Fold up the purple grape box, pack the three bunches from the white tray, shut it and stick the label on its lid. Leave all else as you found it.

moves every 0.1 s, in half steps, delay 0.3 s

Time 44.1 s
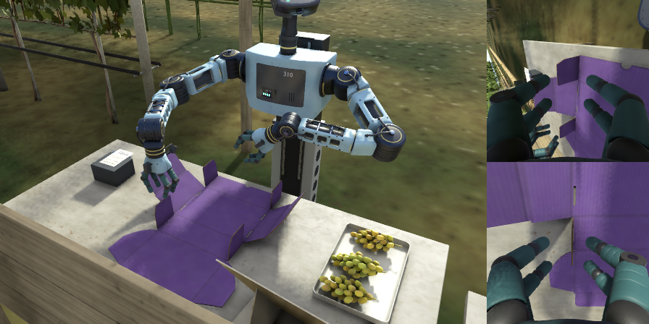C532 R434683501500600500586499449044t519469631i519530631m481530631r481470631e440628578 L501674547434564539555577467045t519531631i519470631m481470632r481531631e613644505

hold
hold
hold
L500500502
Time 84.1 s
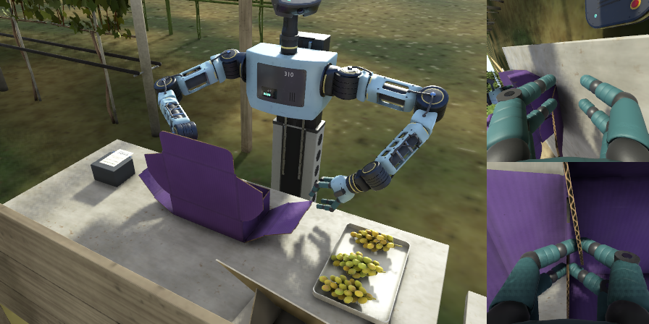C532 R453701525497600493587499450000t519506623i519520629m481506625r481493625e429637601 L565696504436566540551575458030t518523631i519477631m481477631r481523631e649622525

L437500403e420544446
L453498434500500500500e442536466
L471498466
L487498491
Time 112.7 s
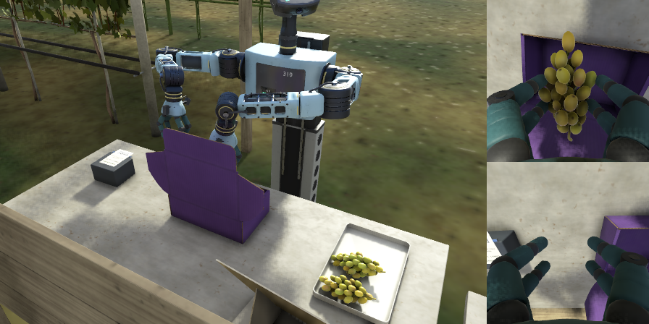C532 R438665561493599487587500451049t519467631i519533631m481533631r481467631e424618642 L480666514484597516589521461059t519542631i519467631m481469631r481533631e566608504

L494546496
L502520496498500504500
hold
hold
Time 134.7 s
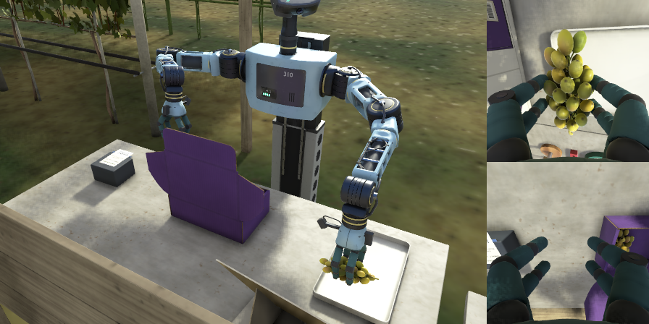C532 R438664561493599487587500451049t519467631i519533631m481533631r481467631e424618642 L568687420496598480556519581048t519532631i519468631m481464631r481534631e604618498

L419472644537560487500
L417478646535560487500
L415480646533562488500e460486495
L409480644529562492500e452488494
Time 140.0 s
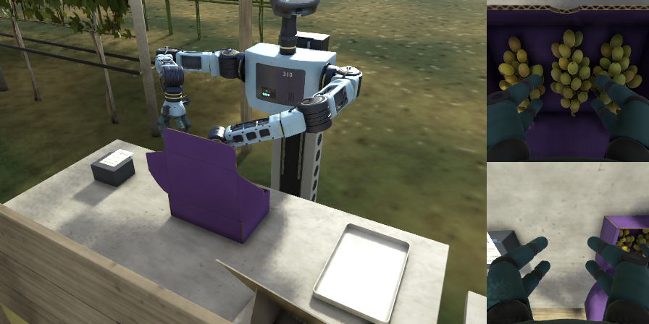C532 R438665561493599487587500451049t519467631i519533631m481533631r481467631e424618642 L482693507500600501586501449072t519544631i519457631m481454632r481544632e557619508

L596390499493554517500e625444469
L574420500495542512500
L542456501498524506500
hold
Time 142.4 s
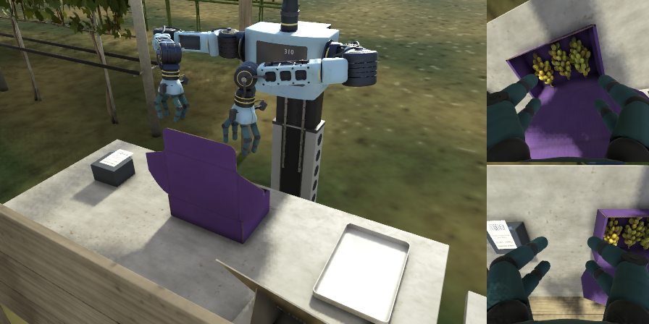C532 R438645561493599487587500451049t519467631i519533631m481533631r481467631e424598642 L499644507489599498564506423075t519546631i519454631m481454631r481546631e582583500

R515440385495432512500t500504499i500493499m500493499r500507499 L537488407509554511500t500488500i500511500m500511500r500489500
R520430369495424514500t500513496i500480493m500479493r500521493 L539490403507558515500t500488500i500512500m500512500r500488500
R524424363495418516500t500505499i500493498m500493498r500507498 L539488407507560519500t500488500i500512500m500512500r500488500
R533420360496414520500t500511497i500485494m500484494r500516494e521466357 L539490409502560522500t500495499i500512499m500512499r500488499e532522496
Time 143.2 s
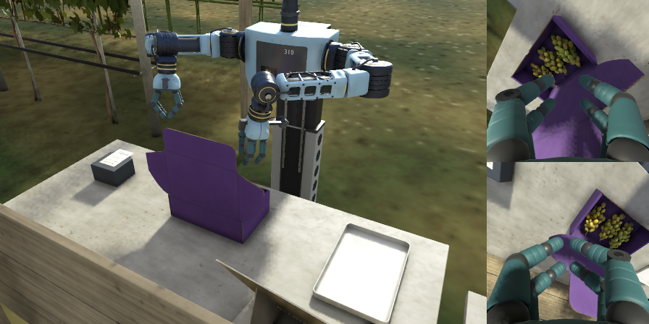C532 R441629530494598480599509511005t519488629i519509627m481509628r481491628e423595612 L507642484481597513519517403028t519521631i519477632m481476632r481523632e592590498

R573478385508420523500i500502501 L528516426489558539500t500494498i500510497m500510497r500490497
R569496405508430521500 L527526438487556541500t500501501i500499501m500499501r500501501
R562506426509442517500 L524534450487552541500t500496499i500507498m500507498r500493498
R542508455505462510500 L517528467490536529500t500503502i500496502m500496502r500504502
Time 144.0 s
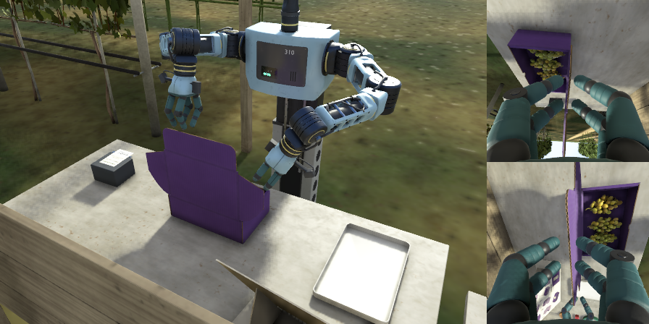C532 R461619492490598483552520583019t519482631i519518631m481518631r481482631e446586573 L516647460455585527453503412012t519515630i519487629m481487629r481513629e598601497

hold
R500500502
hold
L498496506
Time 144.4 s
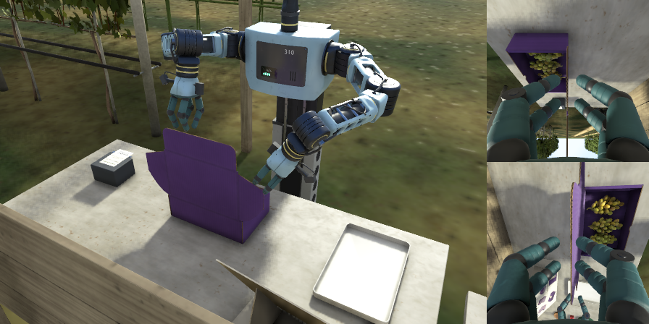C532 R461619492489598482549521585019t519482631i519518631m481518631r481482631e447586573 L516647459454585527450500414019t519518631i519482631m481482631r481517631e598602497

hold
hold
hold
hold
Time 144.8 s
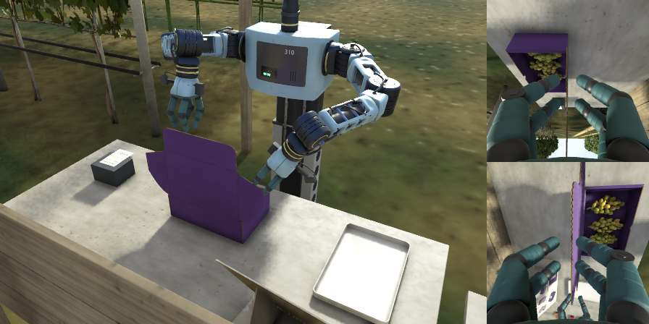C532 R461619491489598482549521585019t519482631i519518631m481518631r481482631e447586573 L516647459454585527450500414019t519518631i519482631m481482631r481517631e598601497

R502526504
R502552504e492522501 L500500502500502500500
R502580504498500500500e486534505
R498592500496500502500e485538507
R496594498490500505500 L500498504
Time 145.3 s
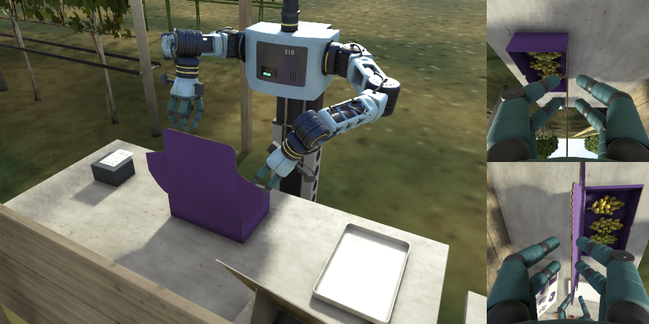C532 R461620491489598482549521584019t519482631i519518631m481518631r481482631e447586573 L516647459454585527450500414019t519518631i519482631m481482631r481517631e598601497

R494584496483500511500
R498558502466500520500
R501530508450500528500
R507510515435500537500
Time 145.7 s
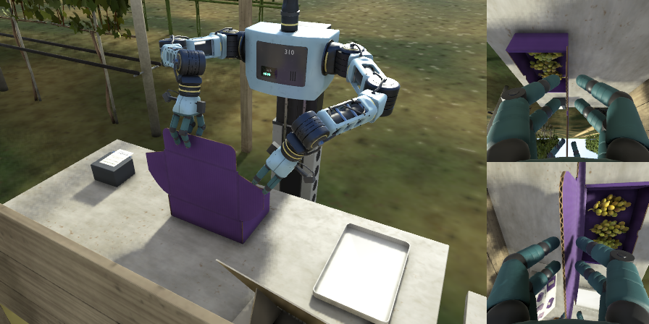C532 R461634491488597480549523584019t519482631i519518631m481518631r481482631e444592574 L516647459455585527449500414019t519518631i519482631m481482631r481517631e597602497

R511504519429500541500
R512504521425498542500
R511506519425498542500
R511510517425498542500
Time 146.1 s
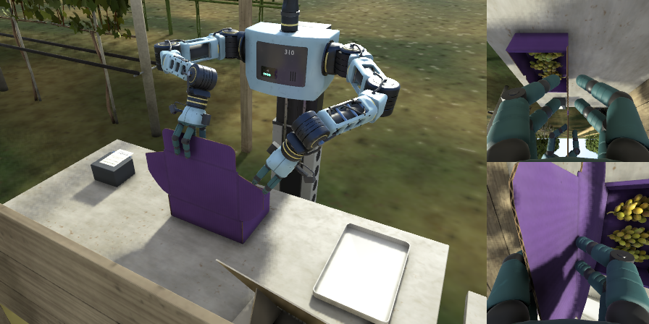C532 R460641490474587458544550575019t519482631i519518631m481518631r481482631e437596581 L516647459455585527449500414019t519518631i519482631m481482631r481517631e597601497

R509514513423500542500r500501500
R507516513422500544500i500498499
R507518511420500544500t500504499i500493498m500493498r500507498
R505520510420500546500t500505498i500491497m500491497r500509497e532564474
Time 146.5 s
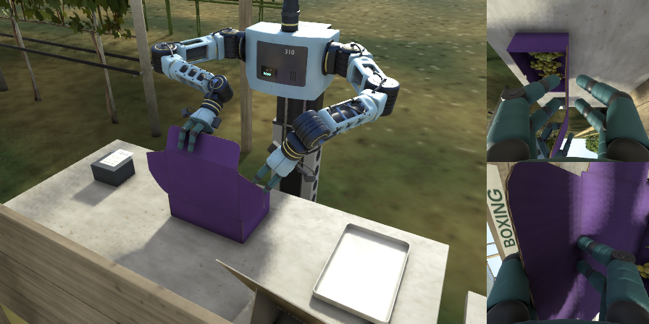C532 R462641493457553427526585546021t519482631i519519631m481520631r481481631e433601587 L516647460455585527449500414019t519518631i519482631m481482631r481517631e597602497

R505520508420500546500
R506518506422500546500t500503499r500504499
R504518506424500544500r500501500e556582472
R504512506445500534500i500496499m500496499r500500501e546566481
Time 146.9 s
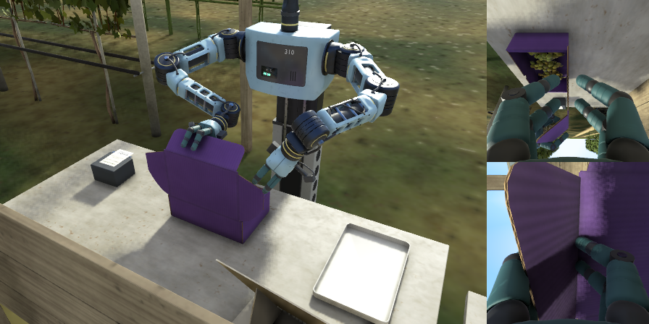C532 R463643494449506414504600505016t519484630i519516630m481517630r481485630e435611586 L516647459455585527449500414019t519518631i519482631m481482631r481517631e597601497

R502504504475500516500t500499501i500497500m500497500r500499501e522538496
R500492504521502490500t500498501i500499500m500499500r500498501
R496482502561502465500t500497501i500499500m500500501r500498501
R496476500588502449500i500501500m500501500r500498501e441428538
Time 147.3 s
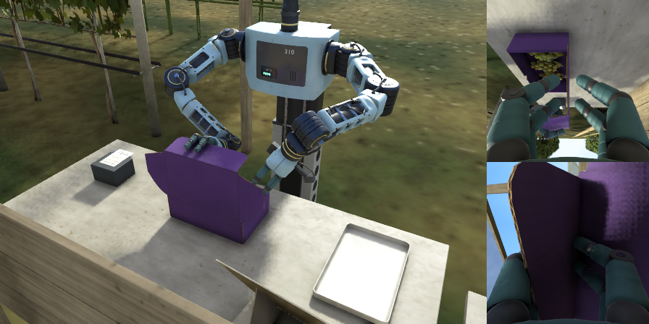C532 R464645495454460421481592465013t519486629i519515630m481515630r481487629e443623581 L516647459455585527449500414019t519518631i519482631m481482631r481517631e597601497

R498476498599500443500m500501500e447416532
R498478496599498443500m500501500r500499500
R500480496597498443500t500499500i500501500m500501500r500499500
R506478504586498446500t500500501r500500499
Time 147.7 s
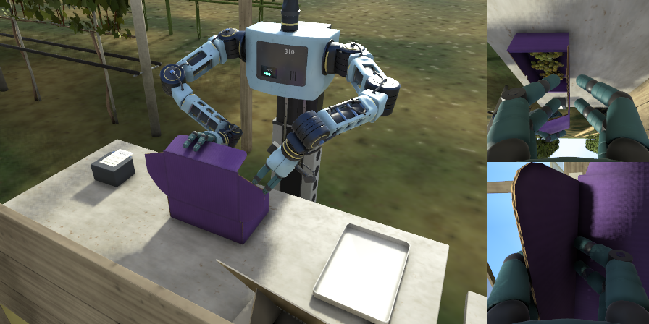C532 R463644495449487415494599489016t519484630i519515630m481516631r481484630e437618586 L516647459455585527449500414019t519518631i519482631m481482631r481517631e597601497

R515472517576498454500t500499501i500502501m500502501r500499501
R525458538551498468500
R534444555530498480500r500499501
R539430569
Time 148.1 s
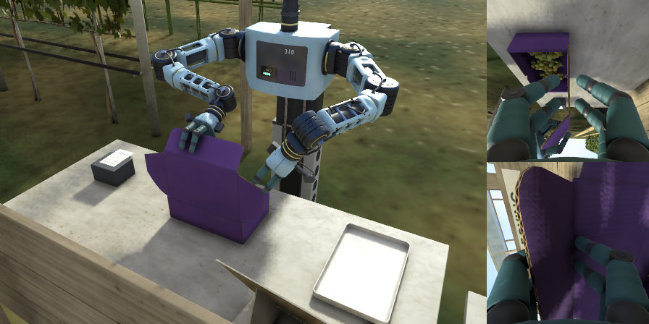C532 R462642494454548425524587542018t519483631i519517630m481517630r481483631e433605588 L516647459455585527449500414019t519518631i519482631m481482631r481517631e597601497

R534428577510498497500
R505452591531488494500
R466486602555478488500
R416524598572476473500
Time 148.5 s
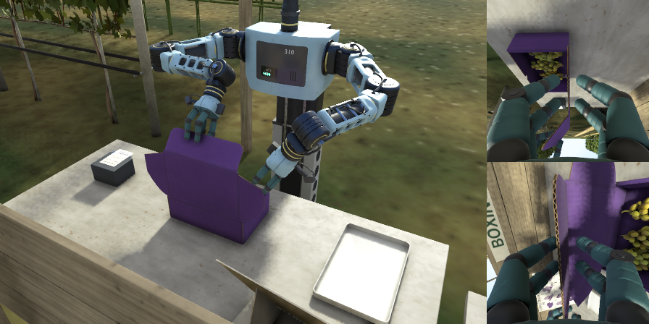C532 R467634501465570438535571560020t519482631i519518631m481518631r481482631e432599589 L516647459455585527449500414019t519518631i519482631m481482631r481517631e597601497

R380550581577480462500
R352562545566490445500
R341562510549498434500
R349558481526506424500
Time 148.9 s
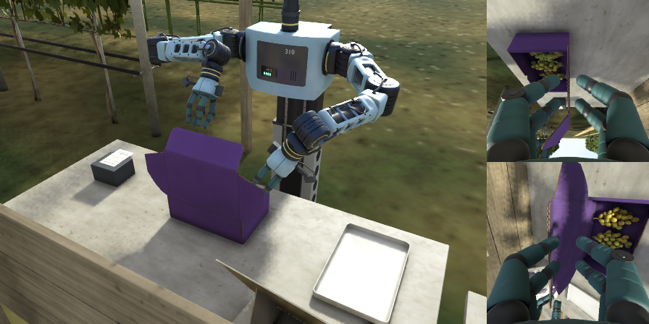C532 R465629516474585454532553579020t519482631i519518631m481518631r481482631e427595598 L516647459455585527449500414019t519518631i519482631m481482631r481517631e597601497

R364550464506510422500
R385548457491514427500e513532467
R407542461483516439500
R440530473485514461500
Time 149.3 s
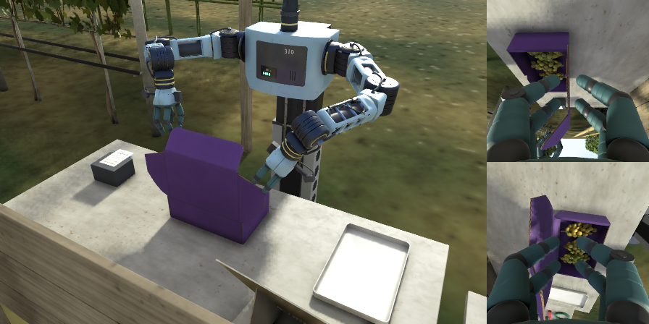C532 R441639521510598483540512591020t519482631i519518631m481518631r481482631e425600605 L516647459455585527449500414019t519518631i519482631m481482631r481517631e597601497

R471516488
hold
hold
R504500502500500500500
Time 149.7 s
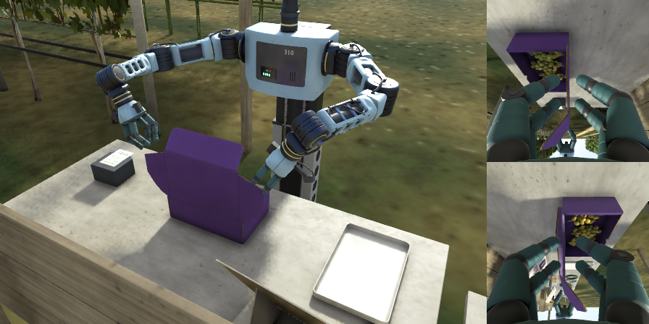C532 R424646514544586475549500587020t519482631i519518631m481518631r481482631e426605600 L516647459455585527449500414019t519518631i519482631m481482631r481517631e597602497

R502500502
hold
hold
R505504492500498502500 L502506504498496502500
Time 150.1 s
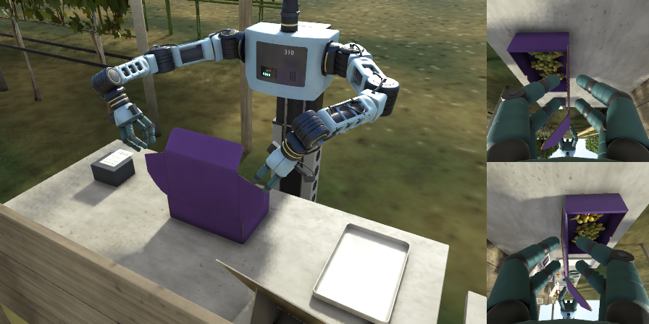C532 R423647514546585473550500586020t519482631i519518631m481518631r481482631e427605600 L516647459455585527449500414019t519518631i519482631m481482631r481517631e597602497

R507514483498496502500 L499514508498492502500
R516530477 L491530511
R524542480 L483542515e492512501
R521536488500498500500 L483536513
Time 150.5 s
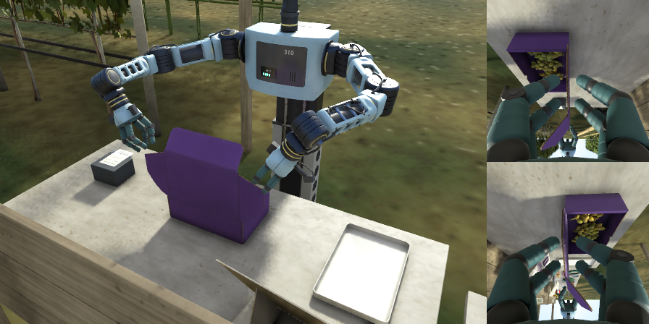C532 R423647513546585473550500587020t519482631i519518631m481518631r481482631e427606599 L516647459455585527449500414019t519518631i519482631m481482631r481517631e597602497

hold
hold
hold
hold
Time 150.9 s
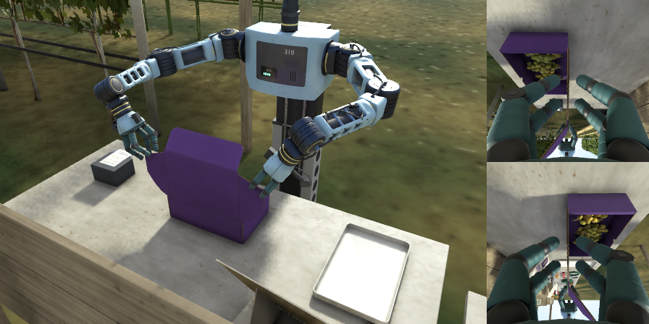C532 R426653509546585474548501587020t519482631i519518631m481518631r481482631e429608596 L514653461453585525452499412019t519518631i519482631m481482631r481518631e598603498

hold
hold
R506508498t500506500i500494500m500494500r500506500 L496508506t500495500i500505500m500505500r500495500
R512518497 L489518509
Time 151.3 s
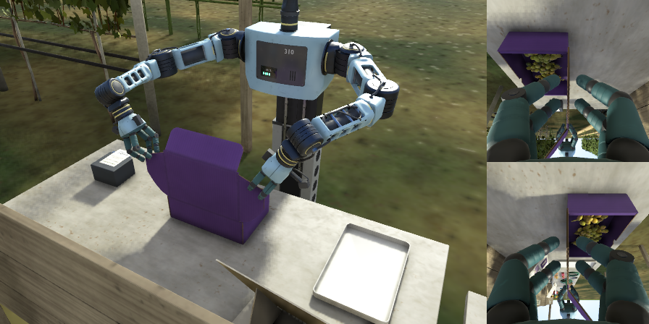C532 R427654509546585474548501588020t519482631i519518631m481518631r481482631e429608596 L513654461453585525452499412019t519518631i519482631m481482631r481518631e598604498

R514522495t500506500i500494500m500494500r500506500 L489522509t500495500i500505500m500505500r500495500
R512516497t500506500i500494500m500494500r500506500 L491518507t500495500i500505500m500505500r500495500
R508508499t500506500i500494500m500494500r500506500 L496510506t500495500i500505500m500505500r500495500
R506504502500506500500t500506500i500494500m500494500r500506500 L498504506500496500500t500495500i500505500m500505500r500495500
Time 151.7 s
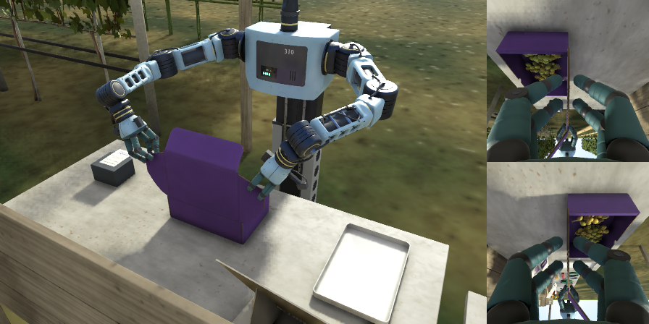C532 R427656509546585474548500588010t519487631i519514631m481514631r481486631e429608595 L512656462453585525452499412012t519514631i519486631m481486631r481514631e597604498

R507502509500526500500t500505500i500494500m500494500r500506500 L503500510500474500500t500495500i500505500m500505500r500495500
R511502515500550500500t500505497i500492496m500492496r500508496 L507500517500450500500t500497500i500505500m500505500r500495500
R520502526500572500500t500510494i500484491m500484491r500515492 L512500529500426500500t500497499i500505498m500505498r500495498
R528502532500586500500t500515491i500478486m500477486r500521487 L513500541500416500500t500491495i500512493m500514493r500488493e577478512
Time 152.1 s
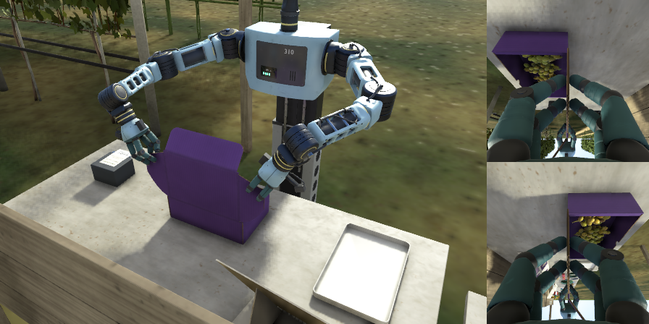C532 R428657508546585473550500587000t519493632i519509632m481509632r481492632e429609595 L511658462453585524453499412001t519508631i519491631m481491631r481509631e596605498

R535500535498592500500i500480489r500519489 L508500549500410502500t500485492i500519489m500521488r500481489e567470513
R542500531498594498500i500482489 L504500552502408502500t500484491i500519489m500523486r500481488
R546500526498594498500i500482490r500517490 L498500552502408502500i500518490r500482490
R549500520500592496500 L492500552502408502500t500486492
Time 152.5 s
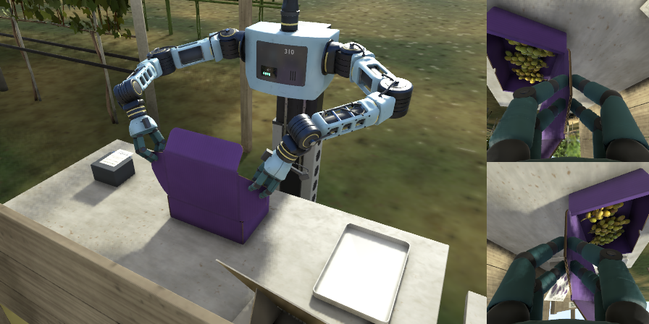C532 R431658511531585458580501561000t519492631i519506630m481508631r481495630e425610609 L512658466448585503492499400000t519508631i519494630m481491631r481506631e608604499

R549500512500592498500 L484498547502408502500m500522488
R550500506498594498500e505502466 L479498543502406504500
R550498498498596498500e508506442 L471498540500406504500
R549498492496596498500 L467498536500406502500
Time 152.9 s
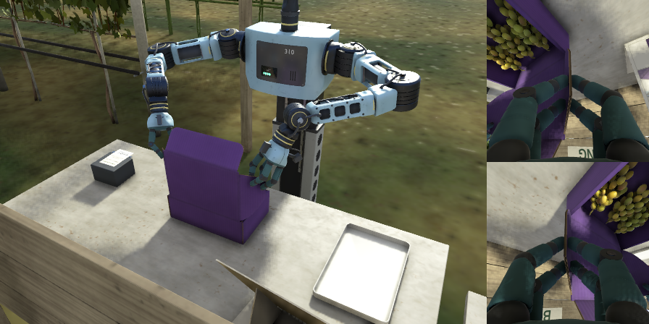C532 R438658515505585448599501512000t519492631i519506630m481508631r481495630e423609620 L512658474453585477542499409000t519508630i519495630m481492631r481505630e613599500

R547498486498594498500 L462498531500406502500
R545500485496590500500 L464500529498410504500
R542512505481564507500 L483510537485434513500
R538524531465536515500 L506522549468464522500
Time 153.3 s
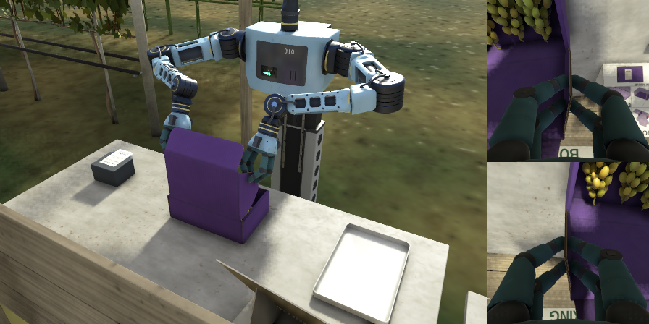C532 R445658515478585451591501459000t519493631i519506630m481508631r481495630e424609612 L508658480470585456582499443000t519508630i519495630m481492631r481505630e602599498

R536538551452514522500 L526536556456486527500e490528503
R534546557448504526500 L532544559450498528500t500485493i500516491m500522487
R530552554448498528500 L532550553450502530500
R524558550450496528500e507548537 L528556548450504528500
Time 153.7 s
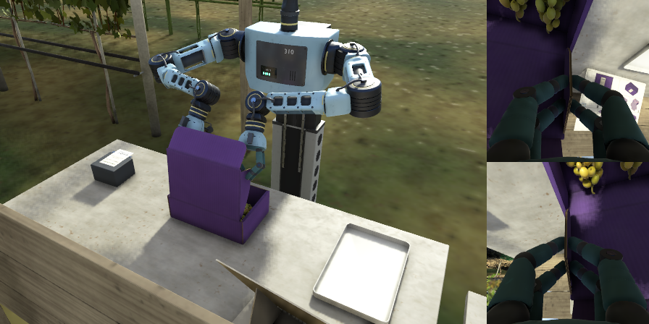C532 R451660516458577453572498431000t519493631i519506630m481508631r481495630e428614601 L505660486482577439597502475000t519508630i519495630m481492631r481505630e587602498

R521564546450494530500 L529562542448506528500
R517568543451492532500 L527566538448508526500
R513572539451490534500 L526568532446508524500e472586530
R511570535455490533500 L522566528448508522500e481594537
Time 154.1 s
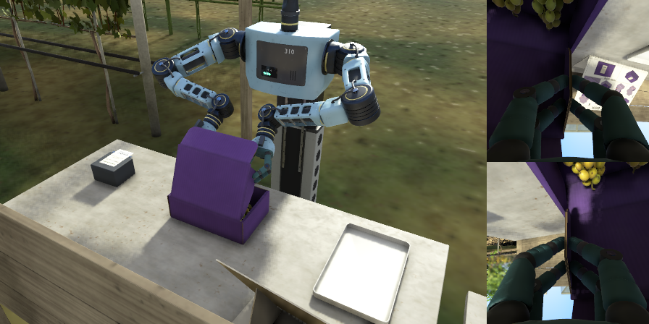C532 R456667524447553433574489433000t519493631i519506630m481508631r481495630e428622608 L510668494471553420595510472000t518508630i519495630m481492631r481505630e586609498

R510552525468492524500 L517550519463506515500e492576531
L509528511479504508500e500544520
R503510508494498506500
hold
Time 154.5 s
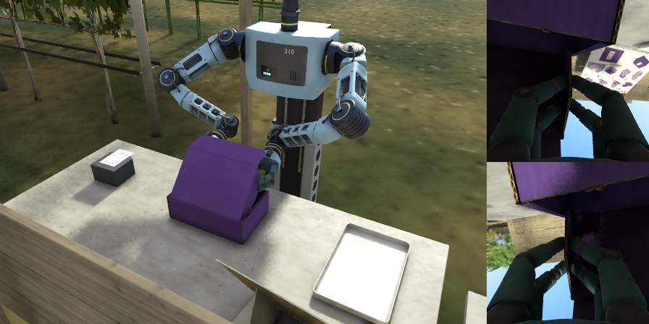C532 R458677530443522420579487440000t519493631i519506630m481508631r481495630e432631611 L514678499461522410592513464000t518508630i519495630m481491631r481505630e581622503

Lm500523487r500483491
R502500502
hold
hold
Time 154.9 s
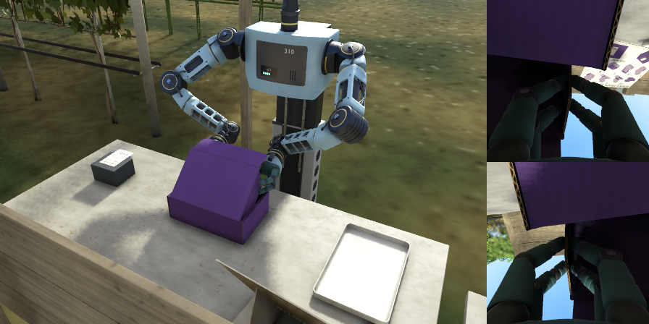C532 R458680531444516419580487442000t519493631i519506630m481508631r481495630e433634612 L514680500460516410591513462000t518508630i519495630m481491631r481505630e581628505

L504498500
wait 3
R500500504504494506500t500508497i500491496m500488495r500509496
R497500508507488513500t500501500i500501500m500499500r500499500
R497500512509482517500t500498500i500502500m500502500r500498500
R499498516509482517500t500496500i500504500m500504500r500496500
R510496527507486513500t500490499i500510499m500510499r500489499
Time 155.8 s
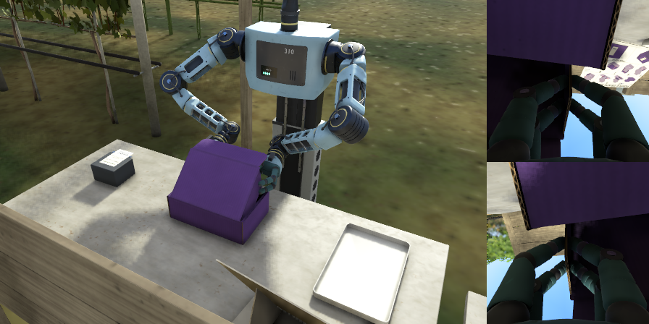C532 R458680531444516418581488443000t519493631i519506631m481508631r481494630e433633612 L514680500460516410591512462000t518508630i519495630m481491631r481505630e581628505

R519492542t500476499i500522500m500522499r500475499
R526490554t500475500i500525501m500523500r500473500 Lm499524486r499484491
R521488566500498504500t500483500i500519500r500481500e494496528
R488490575503492510500r500491500e480468555
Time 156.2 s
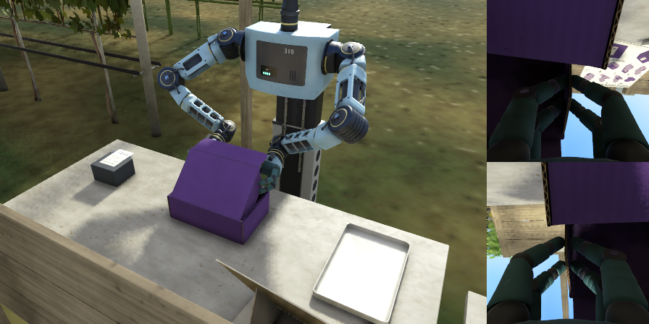C532 R458679533451516414587498450007t519487631i519511631m481513631r481489631e431630615 L514680500460516410591513462000t518508630i519495630m481492631r481505630e581628505

R450488578511488519500t500499500m500504500e473442592
R420474554528506528500i500502500e473438586
R410454519546530534500
R411428481555544536500
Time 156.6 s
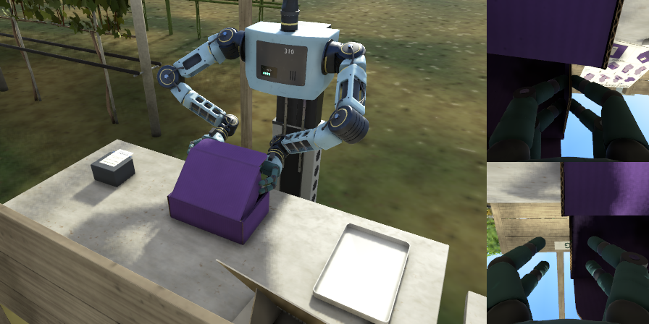C532 R461678543453516413588501453054t519464631i519534631m481534631r481465631e429629620 L514680500460516410591513462000t518508630i519495630m481492631r481505630e581628505

R421408454561544537500
R447392436564532531500
R480386424566516525500 Li499515492m499524486r499484491
R525390414569496515500e498458390
